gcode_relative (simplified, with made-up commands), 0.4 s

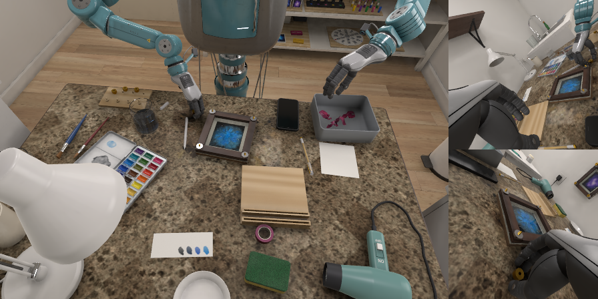R 422 -88 15, 0 0 -100, 79 61 0, 25, tips 15 27 124, 24 67 126, 6 67 125. L 472 325 186, 22 -26 -94, -61 71 -34, 36, tips 14 -21 124, 21 -72 126, 4 -72 125. Base. Camera 1071 98 672, -60 -8 -80, -12 99 0

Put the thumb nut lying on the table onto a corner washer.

T1 G91 G1 X0.3 Y-0.4 Z-0.7 A0.0 B0.0 C0.0 S14.9
T1 M100 (thumb) 0.1 3.9 0.0
T1 M100 (index) 0.0 -6.2 -0.1
T1 M100 (middle) 0.0 -5.0 0.0
T2 G91 G1 X0.0 Y0.0 Z0.0 A0.0 B0.0 C0.0 S36.1
